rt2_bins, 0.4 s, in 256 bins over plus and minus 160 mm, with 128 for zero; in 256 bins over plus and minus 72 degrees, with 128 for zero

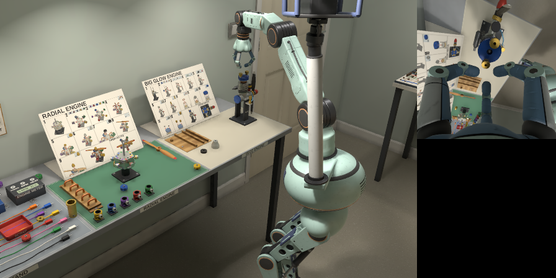R 460 -386 1112, 1 -1 -100, -88 48 -1, 28, tips 0 -22 132, 19 11 133, -19 11 133. Base. Camera -341 1642 1871, 38 -79 -48, -90 -44 2

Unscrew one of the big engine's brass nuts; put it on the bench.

0 129 127 102 122 130 128 205 128 128 128 128 128 128 128 128 128 128 128 128
